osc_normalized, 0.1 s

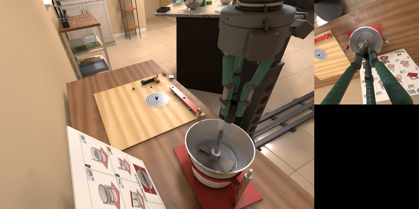R 523 392 273, 1 1 -100, -39 92 1, 19. Camera 785 586 533, -30 -71 -63, -89 44 -7

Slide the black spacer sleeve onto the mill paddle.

[0.011, -0.008, -0.025, 0.000, 0.000, 0.000, 0.98]
